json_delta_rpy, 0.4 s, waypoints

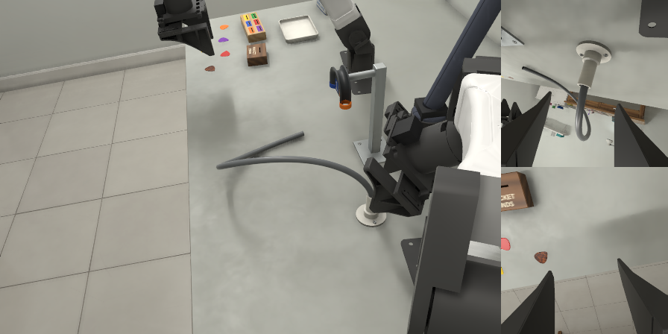R 398 -297 120, -4 -2 -100, -9 100 -1, 75. L 113 161 76, 66 -42 -63, 45 89 -12, 75. Camera 252 627 570, 9 -74 -67, -99 1 -13

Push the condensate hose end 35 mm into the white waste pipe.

{"right": {"position": {"x": 0.0, "y": 0.1, "z": 0.0}}, "left": {"position": {"x": -20.1, "y": 13.5, "z": 39.9}, "rotation": {"roll": 2.9, "pitch": 5.1, "yaw": 0.1}}}
